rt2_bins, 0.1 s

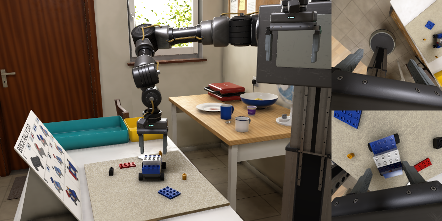R 362 -478 107, 0 0 -100, 46 -89 0, 75. L 315 -16 465, 0 0 -100, 0 -100 0, 110. Base. Camera 1257 219 560, -79 -56 -25, -57 82 -3

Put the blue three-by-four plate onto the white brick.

0 140 144 130 128 128 106 80 128 128 128 128 128 128 0 128 128 128
